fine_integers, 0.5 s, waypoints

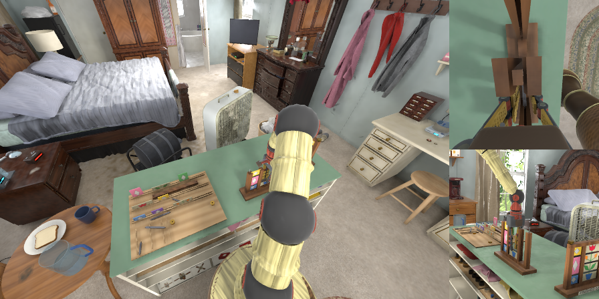R 377 -466 97, 0 0 -100, -96 26 0, 24. Base. Camera 40 133 950, 56 -45 -69, -63 -78 0
37655,-46647,9720,-19063,24939,-46,2364,0,0,0

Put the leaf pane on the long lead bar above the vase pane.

37697,-46605,28596,-19074,24950,-21,2430,20,3,0
